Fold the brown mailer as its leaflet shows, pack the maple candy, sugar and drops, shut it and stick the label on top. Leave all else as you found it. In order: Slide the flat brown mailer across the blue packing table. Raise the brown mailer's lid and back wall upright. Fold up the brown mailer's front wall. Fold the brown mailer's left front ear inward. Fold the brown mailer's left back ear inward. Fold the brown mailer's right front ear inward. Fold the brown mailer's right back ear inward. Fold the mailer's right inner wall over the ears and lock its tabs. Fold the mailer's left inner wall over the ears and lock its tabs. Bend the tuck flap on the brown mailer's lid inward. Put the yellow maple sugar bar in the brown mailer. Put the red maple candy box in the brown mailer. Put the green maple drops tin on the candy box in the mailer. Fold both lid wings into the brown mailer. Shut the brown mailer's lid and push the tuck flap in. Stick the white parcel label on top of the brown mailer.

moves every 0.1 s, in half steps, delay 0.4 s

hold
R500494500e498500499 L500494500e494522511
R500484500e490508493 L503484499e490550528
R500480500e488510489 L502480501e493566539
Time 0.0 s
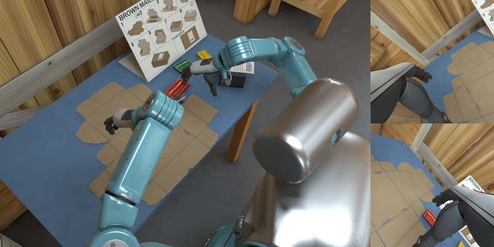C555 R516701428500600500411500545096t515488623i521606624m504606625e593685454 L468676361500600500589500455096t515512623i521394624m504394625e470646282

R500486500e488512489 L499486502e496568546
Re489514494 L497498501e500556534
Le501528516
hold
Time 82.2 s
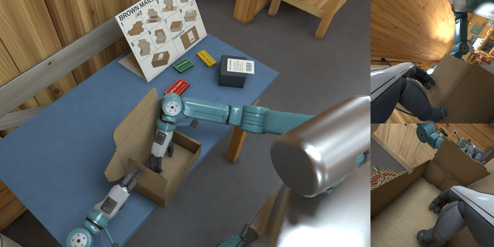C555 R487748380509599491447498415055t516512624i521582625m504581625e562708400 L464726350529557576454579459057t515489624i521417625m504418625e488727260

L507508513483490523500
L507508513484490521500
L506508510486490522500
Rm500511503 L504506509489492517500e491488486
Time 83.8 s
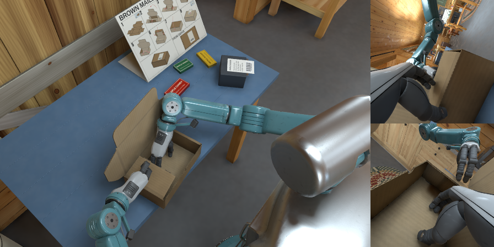C555 R487748380509599491446498416055t515512624i521582625m504582625e562708400 L468730356490578561436542436056t515489624i521418626m504418625e485723254

L503522504494488524500
L502522501497488523500
L500522500500490522500
L499520502501490523500
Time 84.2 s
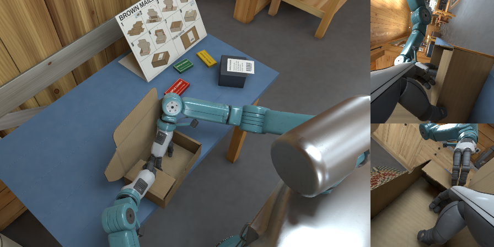C555 R487748380509599491447498416055t515512624i521582625m504582625e562708400 L469733357472579554436526428056t515489624i521418625m504418625e485722252

L497520501503490524500
L497518501503492524500i500502501
Rm500511502 L494520499501492523500
L491524500500490521500
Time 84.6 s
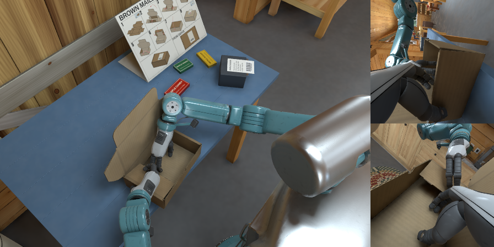C555 R487748380509599491446497416055t515512624i521582625m504582625e562708400 L469736357454574550439515422057t515489624i521417625m504418625e488724250

L488524498500488518500
Rt500499501 L486522497496486516500
L487518495492484511500i500502500
L488516493489482508500
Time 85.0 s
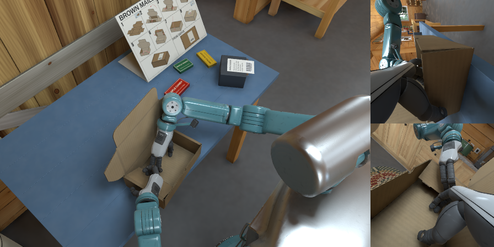C555 R487748381509599491446497416055t515512624i521582625m504582625e562708400 L468739357439564548442506419057t515489624i521418626m504418625e493728249

Rt500498500 L488512489486478509500
L487510486483472511500
L486506484480468512500
Rm499510503 L489504483480468512500t500499500i500503499
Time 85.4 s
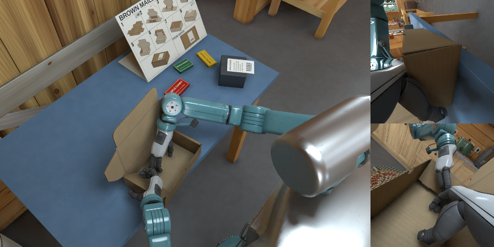C555 R487748381510599492446498416055t515512625i521582625m504582625e562708400 L466742356429559539451498413057t515489624i521418626m504418625e499732250

L489504483480468512500
L486504479479466514500t501495500i500506500m500504500
L485506481480468512500t502487499i499515500m500510499
L486510484484472509500t502477497i499523500m500515499
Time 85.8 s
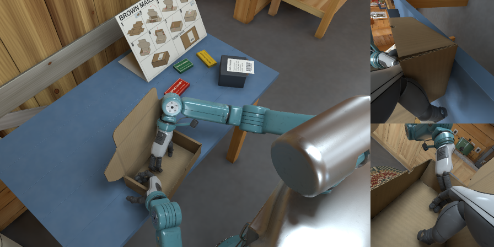C555 R487748381510599492446498416055t515512625i521582625m504582625e562708400 L463743352420557518468485407059t515489624i521413626m504417625e504736256

Rt501500499m501502502 L487516491t502474495i499528498m501518497
Rm501499502 L488522496494490503500t501486498i500518500m501511499
Rm501497502 L492526503499498502500t500498500i500512499m500509499
Rt500501500m501495501 L491532504502502501500t500505502i500508500m500507500
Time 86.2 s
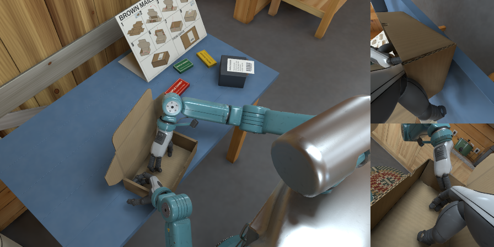C555 R487748380509599491446497416060t514511625i521582625m503590626e562708400 L463742348415553500484474405056t515483624i521410624m504413625e507738262

Rm501493501 L494534508504510500500t500508502i500504499m500504500
Rm501492501 L494534511508516497500t500509502i500501500e501498469
Rm502491501 L494532511510518498500t500508501i500497500m500499500
Rm502489501 L493528510512516502500t500510502i500499501m500499501
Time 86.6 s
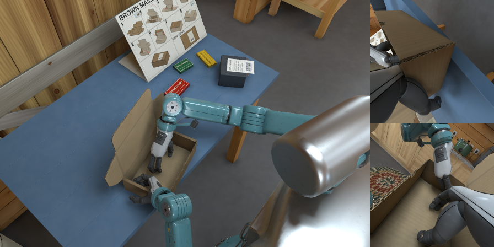C555 R487748380508599491446497416060t515511624i521582625m503591626e562708400 L463743348416554501483475405031t516467621i521421625m504422625e508738263

Rm502488500 L493512510512516504500t500515501i500495500m500493501
Rm502487500 L491496509512516504500t500515500
Rm501486500 L491490509513514505500t500512500
Rm500486500 L493492505512514504500t500507500
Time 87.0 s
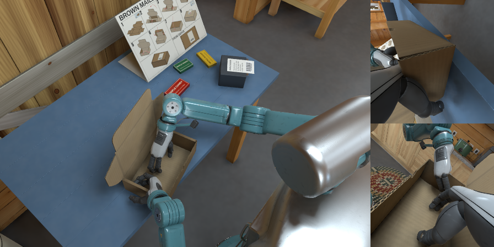C555 R487748380508599491446497416059t515511624i521582625m503590626e562708400 L464744351421560515470483406039t515477623i521423625m504424625e505737258

Rt499502501m500487500 L500510504508512502500t500499500
L498524504504508500500t500495500
Rm499490500 L499532502503504499500
L496536498t500496500
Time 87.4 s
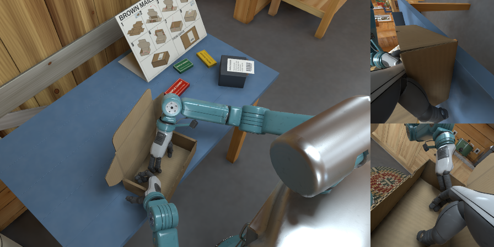C555 R486748380509599491447497416057t515511624i521582625m505584625e562708400 L464743353423559526461490408060t515493624i521418625m504418626e502735255

Rm499494500
Rt501501500m499495500
Rm499497500 L494530499
Rt502501500
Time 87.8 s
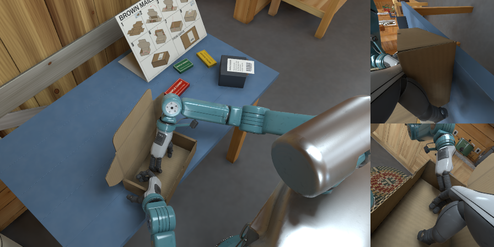C555 R487748380509599492447498415053t514512625i521582625m505579625e562708400 L464744354426560530458493409057t515490624i521418625m504418626e501734252

Rm500498500
Rm500499501
Rt503500500 L495524497t500497500i500503500m500503500
Rm499500501 L495510493503498506500t500495500i500505500m500505500
L497490489502492501500m500505500
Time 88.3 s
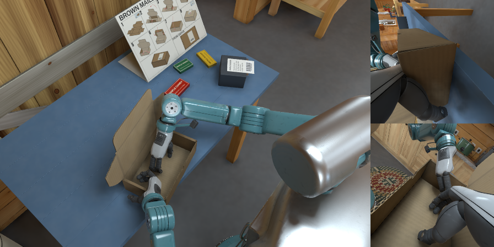C555 R487748380510599492447499415052t514512625i521582625m504578625e561708400 L465744354427562529458493410056t515488624i521418625m504418626e500734253

Rm499501501 L501466489501494494500t500496500i500505500m500506500
Rt503499500m499502502 L506446492501498485500t500496500i500504500
L508442497499502477500t499496500
R503520506m498503502 L507442499496504473500t500493499i500505499m500503499e463482535
R498506504503500499500t503499500m498504502 L507444499494506472500t500499500i500501500m500501500
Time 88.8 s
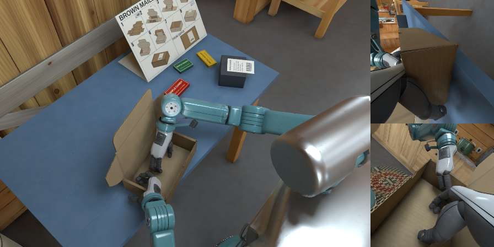C555 R487748380510599492447499415052t514513624i521582625m505579624e561708400 L465744352428564526461492408048t516485624i521422625m504422626e500734253

R491490500504498505500 L507446499495506470500t500495499i500503499m500502499
R477488488509494514500t500499500m498505502 L497456496502502470500t500502500i500499500m500499500
R467490476511490522500t498500500m500502500 L488466493511498467500
R466496471514488525500m501500499 L482472491515496467500i500498501
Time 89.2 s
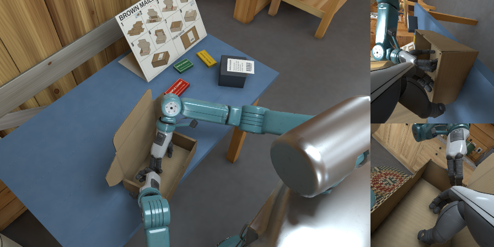C555 R487748380510599492447499415053t515513624i521582625m505579624e561708400 L467732351438575525460497408038t515480624i521427625m504426625e494731258

R467500473513486527500 L480474494516496465500
R466502475511486526500m501499499 L482476495516494465500
R465500472511486526500 L480476494516494465500e505504507
R465500472513488527500e497500494 L481476492516494465500e506506510
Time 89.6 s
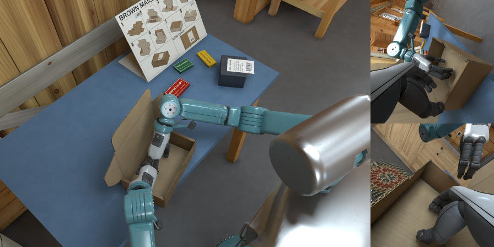C555 R483746378501600498451499413056t517512624i521582625m503583626e560708399 L467723350457586527459508409037t515479624i521428625m504427625e488727263

R467502473513488527500e497496501 L481476492515494467500
R467502476512488524500e495496497 L483476493515496467500
R470502480511488522500e493496496 L483476493516496465500
R474502493506498514500e495494502 L483476493518494466500
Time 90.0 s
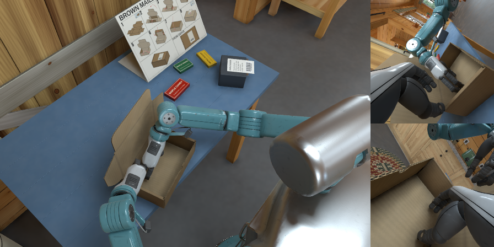C555 R474746372482598506461498408055t515512624i521582625m504582625e559709396 L464717349478590537467529410039t515480624i521427625m504427625e488727264

R477502508501508507500e495490504 L480476494517494468500
R481500519501514503500e495486504 L481478492515494467500
R480500521500516500500e494486503 L483478493516494465500
R482500522500516500500e493486505 L483478493516496465500
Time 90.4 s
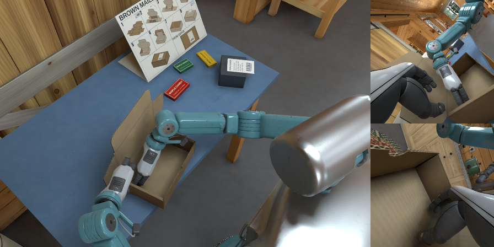C555 R467746367464593512469500405055t515512624i521582625m504582625e558708395 L461712348499588547479546414039t515480624i521427625m504427625e488728265

R482502522500516500500e494486503 L482478495516496465500
R482500522500516500500e492484503 L481476497515494467500
R485502519500516500500e494486503 L481474501513494466500
R500502518500516500500e507494517 L475468516510492464500
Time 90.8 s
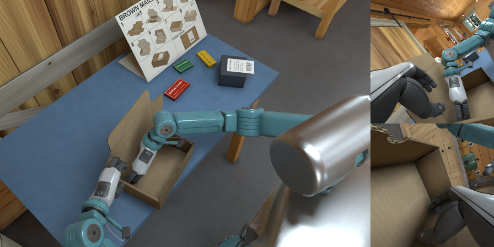C555 R462745370462591516461500408055t515512624i521582625m504582625e557705396 L458706347518580558496559420039t515480624i521427625m504427625e489728267

R520502517498516499500e524506531 L469460533505490464500
R548504516499516497500 L462454550503488465500
R567506515497516496500 L460450558500488466500
R572508513497516496500 L460448563498488465500
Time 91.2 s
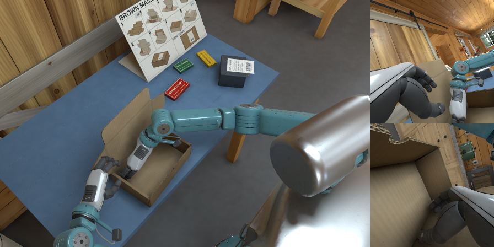C555 R459746375465591520451500413055t515512624i521582625m504582625e555702397 L455700346534566567514567427039t515480624i521427625m504427625e489729270

R567510510497514496500e559532529 L461450561498488465500
R544518503e540528510 L467458550499490472500
R522524498 L474470536500492479500
R508524497 L485484519499494488500
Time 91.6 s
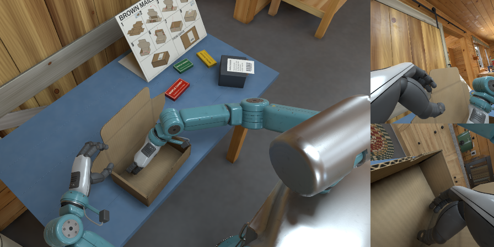C555 R467746378468592523441500419055t515512624i521582625m504582625e564705405 L448691356544554572537562431039t515480624i521427625m504427625e484723279

Ri502499500
hold
R504520502503500495500
hold
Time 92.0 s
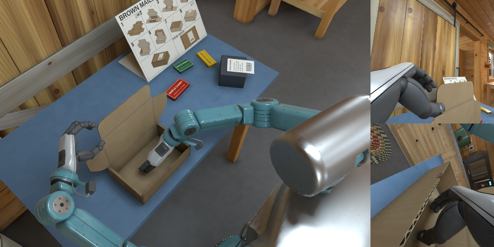C555 R477748379470592524436499423055t515512624i519583625m504582625e572710409 L441681366550545574553552433039t515480624i521427625m504427625e479716287

Rt502500500i503498501
hold
Ri504498501
Rt502500500
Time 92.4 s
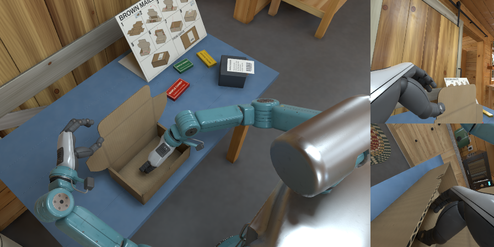C555 R477748379470592523435498424055t514512624i519583625m504582625e573711409 L441680367550544575555550433039t515480624i521427625m504427625e479715287

hold
Ri504497500
Ri505497500
Ri505497501
R504522500t502500501
hold
Rt499500500
R504524502
hold
Ri503499500
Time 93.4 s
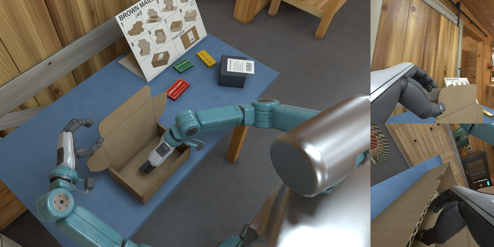C555 R477748379469592523435497424055t516511625i521581626m504582625e573711409 L441680367550544575555551434039t515480624i521427625m504427625e479715287

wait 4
Ri503499500
hold
hold
Ri503500501
hold
Ri502500501
hold
L500504504
L508516520
L515528535501500503500
L517528536506504510500
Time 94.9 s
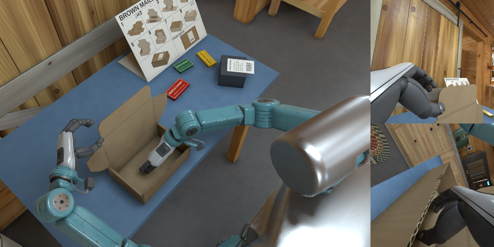C555 R477748379469592523435497424055t515512624i521581625m504582625e573711409 L441680367550544575555551434039t515480624i521427625m504427625e479715287

L513520527512508515500e509506509
L506510514514512521500e496498498
L502504505516514525500e491492500
Ri503501501 L501500503518516525500
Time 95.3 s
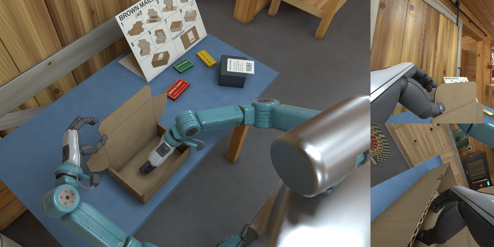C555 R477748379469592523435497424055t515512624i521581625m504582625e573711409 L443684372549544575554552434039t515480624i521427625m504427625e481717289

L502500501516516525500
L501500503516514525500
L501502503518514525500
L504502500517514527500
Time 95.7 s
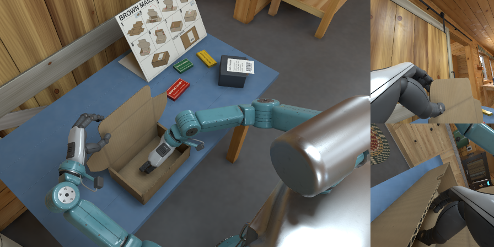C555 R477748379469592523435497424055t515512624i521581625m504582625e573711409 L445686374549544575538567436039t515480624i521427625m504427625e481717290

L506502497519514528500e489486503
L507502495519512528500
L505504494521510529500e492490498
L507504495521512529500t499500501
